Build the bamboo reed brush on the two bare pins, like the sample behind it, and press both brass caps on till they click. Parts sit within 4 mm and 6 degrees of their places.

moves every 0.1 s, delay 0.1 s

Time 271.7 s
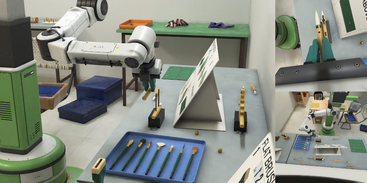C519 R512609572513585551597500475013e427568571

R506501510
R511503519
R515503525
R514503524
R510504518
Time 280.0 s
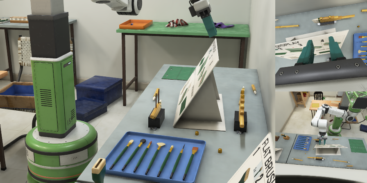C519 R572563591540591492480500402040e468524615

B528562501
B527560500
B526557500
B525553500
B523549500
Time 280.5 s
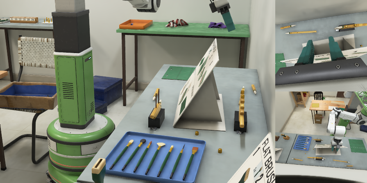C519 R595563619540591492480500402040e491524644

B520544500
B517537500
B514531500
B511524500
B507517501
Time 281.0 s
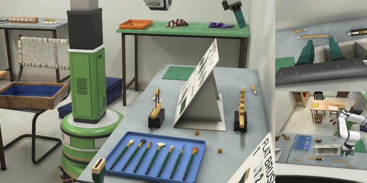C519 R610563637540591492480500402040e507524663

B504509501
hold
hold
hold
hold
